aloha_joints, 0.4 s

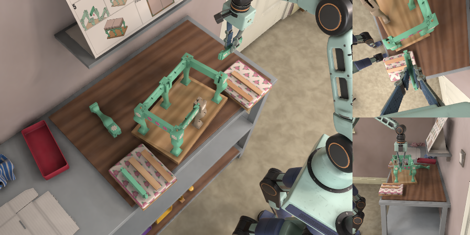R joints 30 34 6 84 -3 62 -104, 527 -243 1010, 0 1 -100, 98 -18 0, 14. Torso joints 368. Base. Camera 200 617 1966, 28 -44 -85, -82 -57 2
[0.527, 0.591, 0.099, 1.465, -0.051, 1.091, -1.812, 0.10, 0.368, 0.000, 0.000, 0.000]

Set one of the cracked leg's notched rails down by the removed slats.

[0.546, 0.749, 0.079, 1.483, -0.062, 0.907, -1.833, 0.00, 0.369, 0.000, 0.000, 0.000]
